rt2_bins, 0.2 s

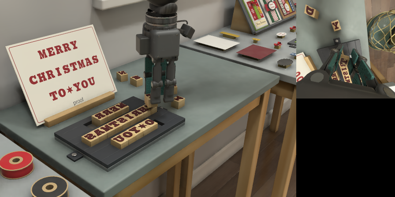R 568 159 833, -1 -1 -100, -99 11 1, 27. Camera -105 499 1195, 81 -38 -45, -41 -91 2

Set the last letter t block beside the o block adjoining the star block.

0 115 130 127 128 128 183 255
